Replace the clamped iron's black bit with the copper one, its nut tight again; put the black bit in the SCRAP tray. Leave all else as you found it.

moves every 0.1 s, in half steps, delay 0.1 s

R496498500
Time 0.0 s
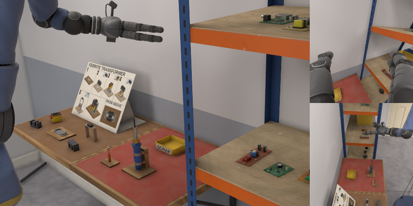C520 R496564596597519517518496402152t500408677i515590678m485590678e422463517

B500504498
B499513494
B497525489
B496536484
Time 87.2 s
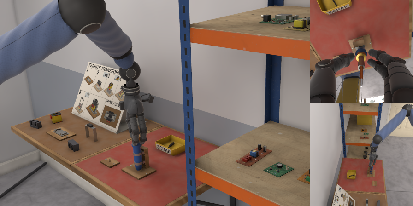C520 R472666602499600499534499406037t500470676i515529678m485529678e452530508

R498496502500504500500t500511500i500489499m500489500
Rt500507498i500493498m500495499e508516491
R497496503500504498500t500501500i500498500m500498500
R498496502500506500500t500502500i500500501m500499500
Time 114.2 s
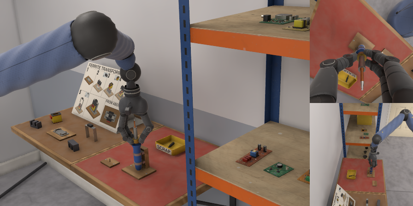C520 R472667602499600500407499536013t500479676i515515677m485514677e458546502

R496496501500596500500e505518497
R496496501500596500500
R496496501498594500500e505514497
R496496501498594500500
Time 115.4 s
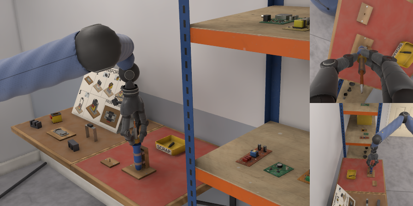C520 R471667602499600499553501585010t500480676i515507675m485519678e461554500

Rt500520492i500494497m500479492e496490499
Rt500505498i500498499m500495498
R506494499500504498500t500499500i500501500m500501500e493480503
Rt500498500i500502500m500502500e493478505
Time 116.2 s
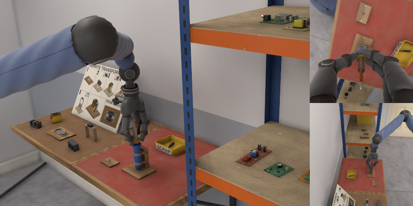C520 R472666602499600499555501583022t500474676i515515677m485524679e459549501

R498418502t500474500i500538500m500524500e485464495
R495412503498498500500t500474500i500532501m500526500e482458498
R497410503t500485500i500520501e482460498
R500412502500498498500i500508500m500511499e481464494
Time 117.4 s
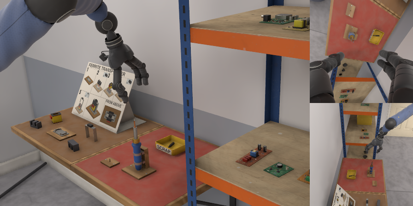C520 R474617604527596512550475583096t500440677i515559678m485559678e440520488

hold
hold
hold
hold
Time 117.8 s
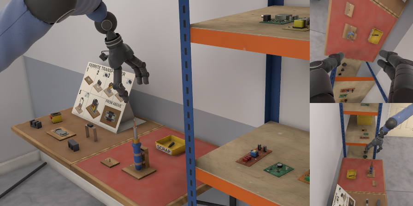C520 R475617604527595513550474583096t500440677i515559678m485559678e439519487

hold
hold
hold
hold
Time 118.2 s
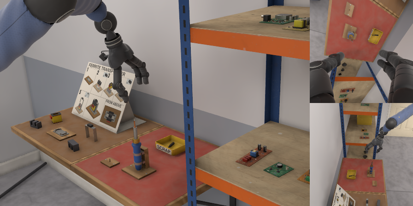C520 R475617604527595513550474583096t500440677i515559678m485559678e439519487

hold
hold
hold
hold
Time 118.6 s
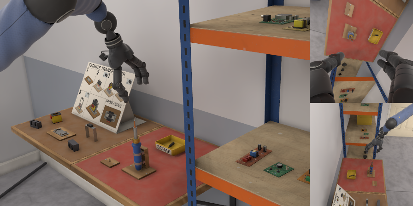C520 R474617604527595513550474583096t500440677i515559678m485559678e439519487

done
